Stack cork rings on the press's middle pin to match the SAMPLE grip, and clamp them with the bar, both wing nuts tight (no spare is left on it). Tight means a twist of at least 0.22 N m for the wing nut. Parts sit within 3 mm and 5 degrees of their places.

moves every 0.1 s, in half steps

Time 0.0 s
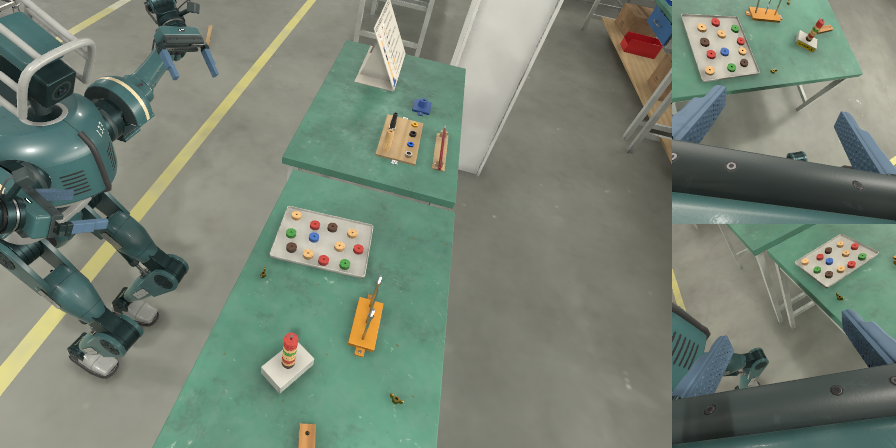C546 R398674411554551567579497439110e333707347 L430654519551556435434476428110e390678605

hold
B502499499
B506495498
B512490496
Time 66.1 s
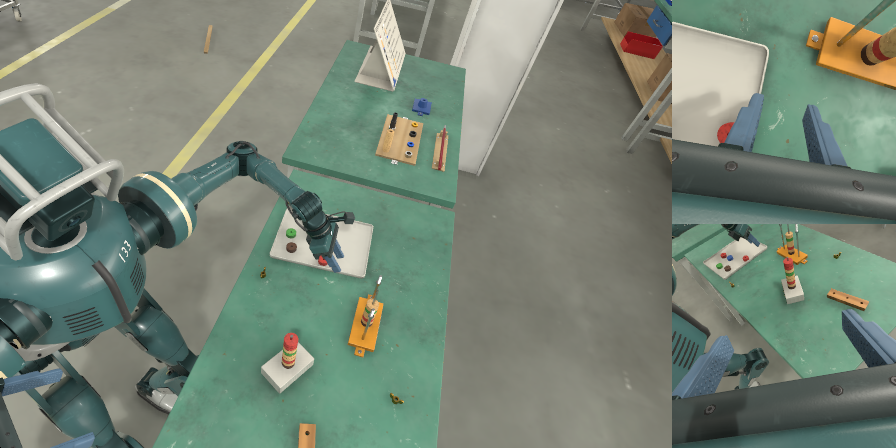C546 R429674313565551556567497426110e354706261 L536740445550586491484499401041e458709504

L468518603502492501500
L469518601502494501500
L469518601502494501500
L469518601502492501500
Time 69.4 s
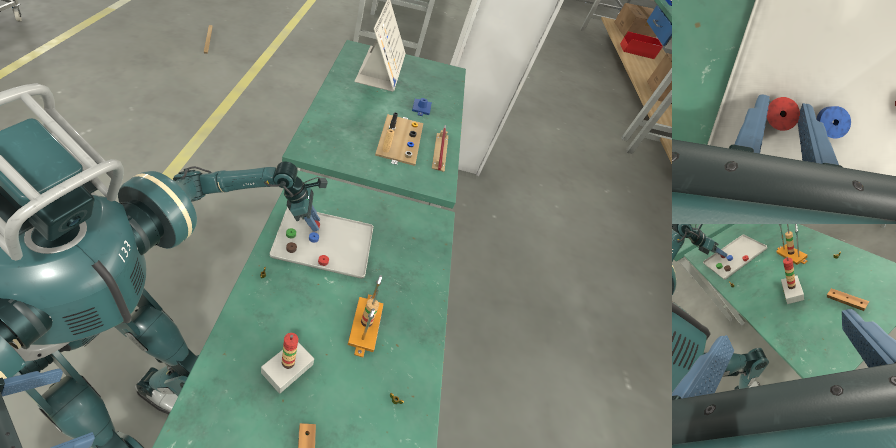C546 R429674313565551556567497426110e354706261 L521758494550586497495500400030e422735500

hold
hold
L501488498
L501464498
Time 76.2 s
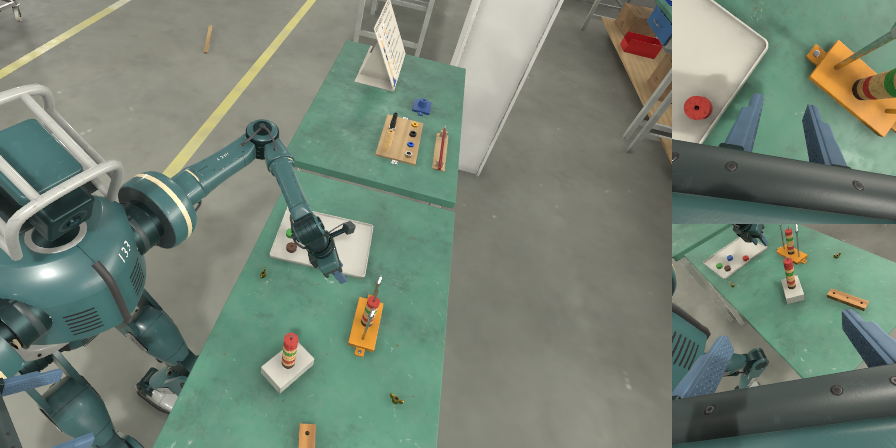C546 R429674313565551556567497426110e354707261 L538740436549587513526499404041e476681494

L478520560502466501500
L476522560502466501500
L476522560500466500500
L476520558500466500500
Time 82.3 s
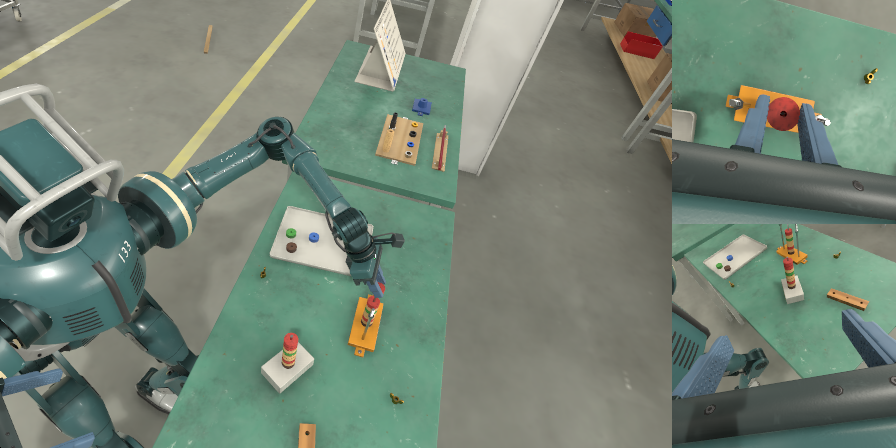C546 R429674313565551556567497426110e354707261 L559718407548587489477501403030e487663473

L499540502
L499542502
L500540500
L500534500499500502500
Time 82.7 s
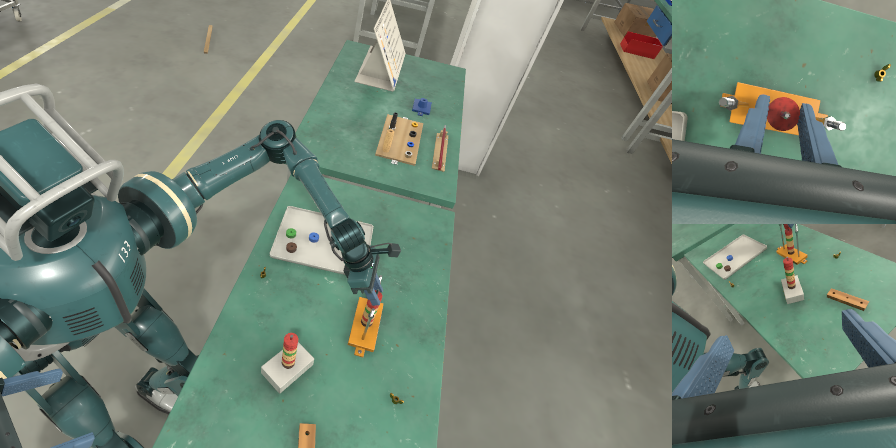C546 R429674313565551556567497426110e354707261 L559727408548587489477500403030e488665473

L499524502
L500512500
hold
L500500500500500500500
hold
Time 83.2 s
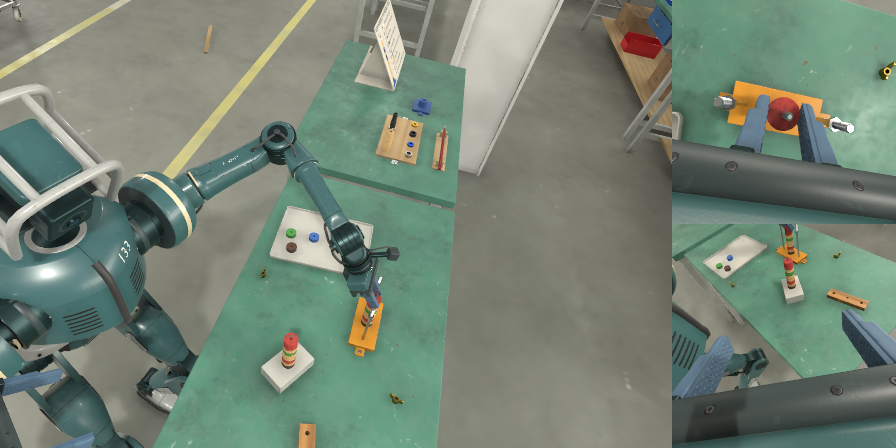C546 R429674313565551556567497426110e354707261 L559729408548587489477500403030e489666473

L499500502500500500511
hold
L500500500
hold
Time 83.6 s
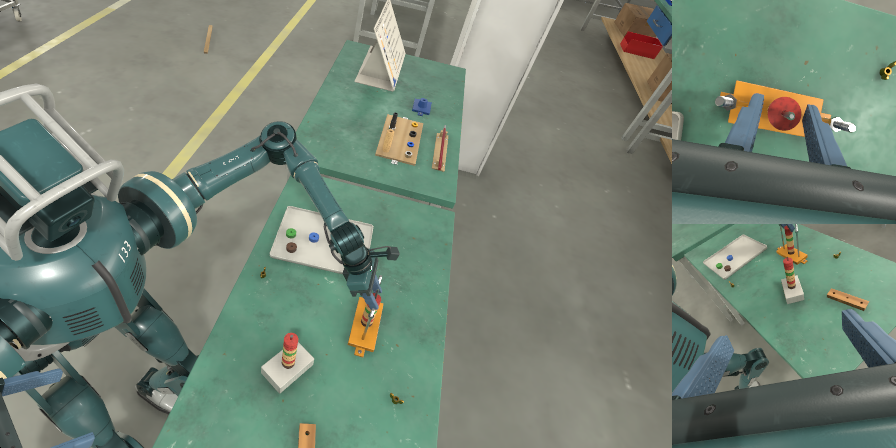C546 R429674313565551556567497426110e354707261 L559729408548587489477500403041e489666473

hold
hold
R500498500 L500496500
R500490500e500490500 L500488500e501494502
R500476500e500478500 L500476500e501480502
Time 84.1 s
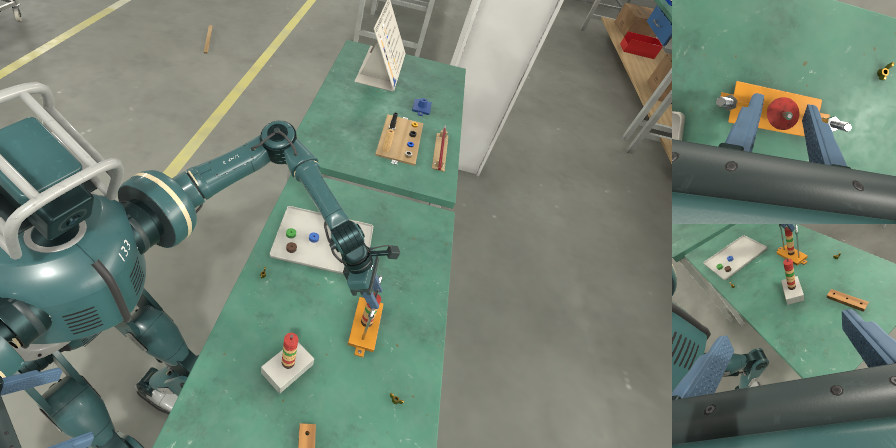C546 R429672313565551556567497426110e354706261 L559727408548587489477500403041e489666473

R500466500e500466500 L500468500e500466500
R500458500e501458498 L500458500e500460500
R500448500e503448497 L500448500e498456499
R500452500e502454499 L500454500e498458499
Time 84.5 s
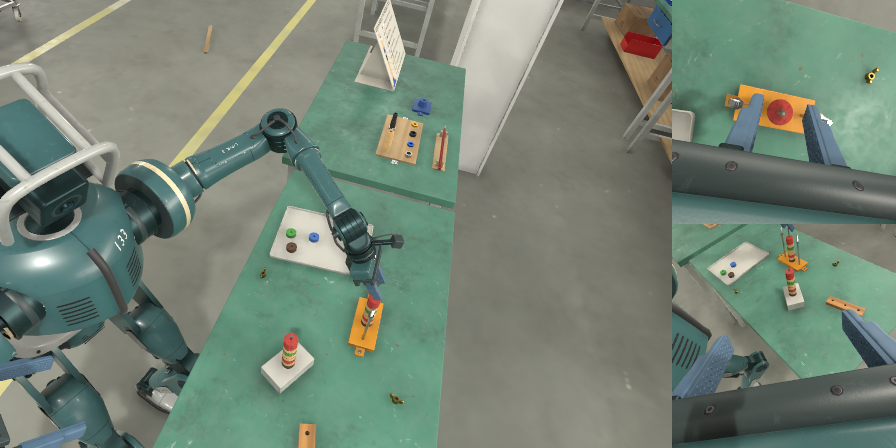C546 R429662313565551556567496426110e355696261 L559718408548587489477500403041e489657473

R500462500e500462500 L500464500e500464500
R502464501e500464500 L500464500e500464500
R500466500e500466500 L500464500e500464500
R500466500e500466500 L500466500e500464500
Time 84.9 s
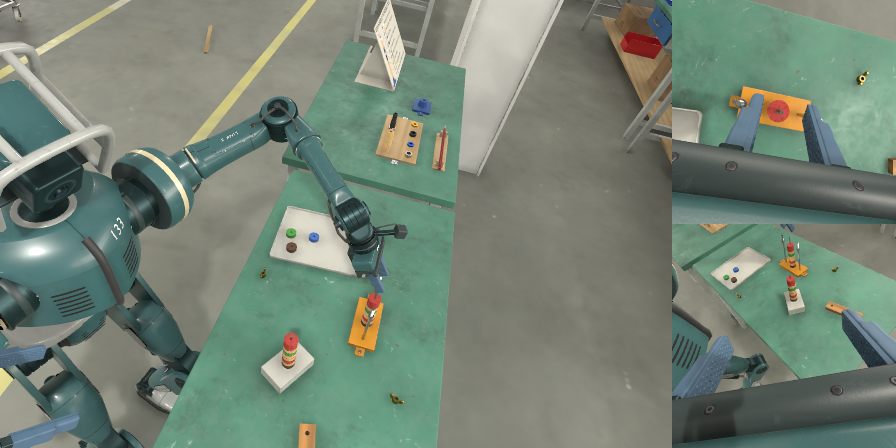C546 R429654313565551556567497426110e355688261 L559710408548587489477500403041e489649473

R500466500e500466500 L500466500e500464500
R500464500e500466500 L500466500e500464500
R500462500e500462500 L500462500e500464500
R500462500e500462500 L500462500e500462500
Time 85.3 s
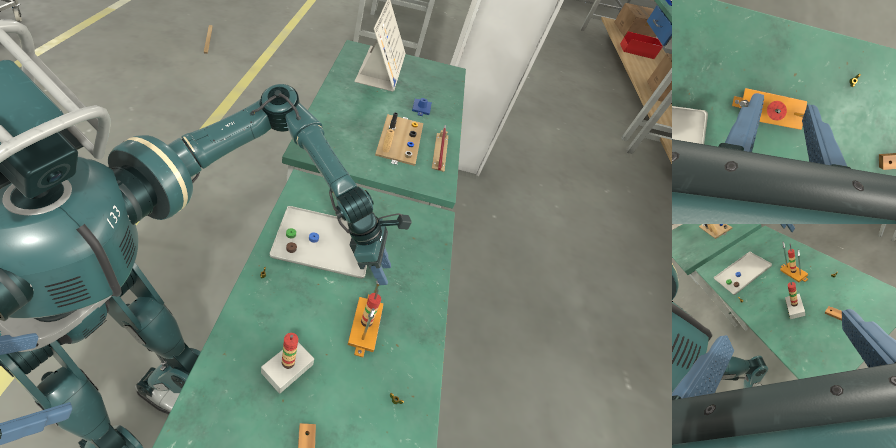C546 R429646313565551556567497426110e355680261 L559702408548587489477500403041e489642473

R500466500e499464502 L500464500e500464500
R500466500e500466500 L500466500e502464501
R500458500e500460500 L500460500e500460500
R500458500e500458500 L500458500e500458500
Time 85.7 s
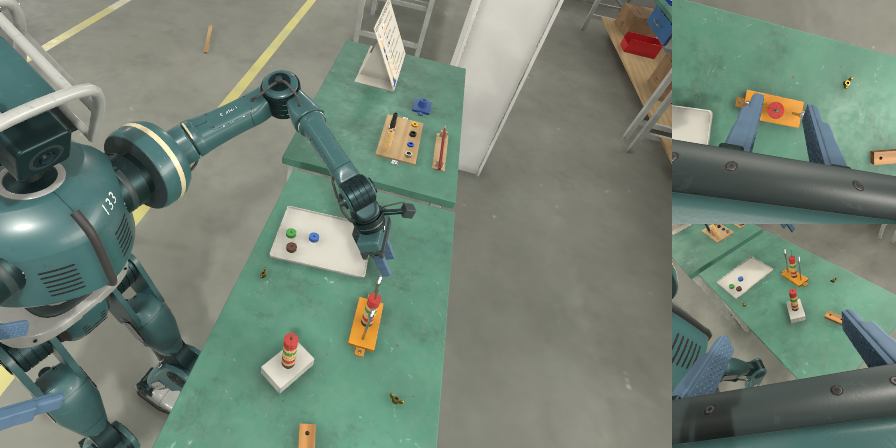C546 R429638313565551556567497426110e355672261 L559693408548587489477500403041e489633473

R500460500e500460500 L500460500e500460500
R500462500e500462500 L500462500e500460500
R500468500e498468501 L500468500e502464501
R500480500e495478503 L500478500e502470499
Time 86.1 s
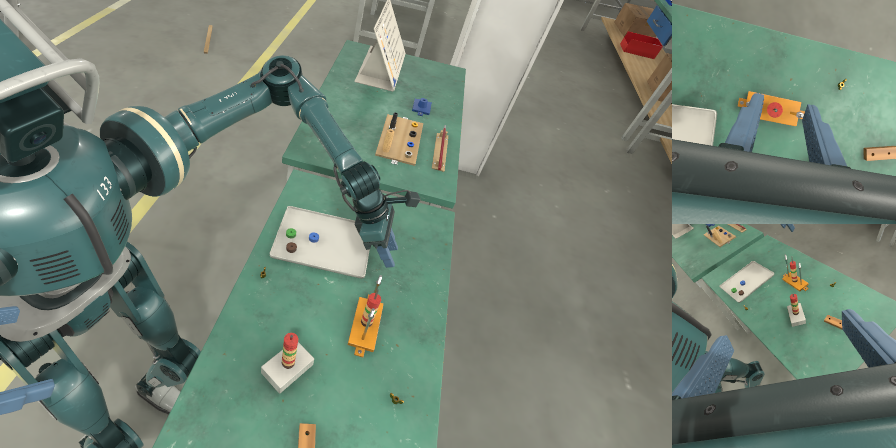C546 R429630313565551556567497426110e355664261 L559686408548587489477500403041e489625473

R500492500
hold
hold
hold
hold
